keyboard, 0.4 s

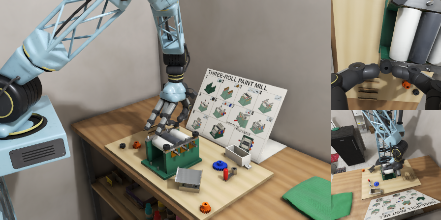R 9 579 1176, -4 100 -4, -72 -5 -70, 20, tips 0 -23 158, 30 125 157, 0 20 160, -30 125 157. Base. Camera 720, -2 41 91, 100 6 0

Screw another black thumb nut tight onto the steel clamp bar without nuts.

> x17 thumb 0 4 -2 index 0 -4 3 middle 0 -9 -4 ring 0 -2 1
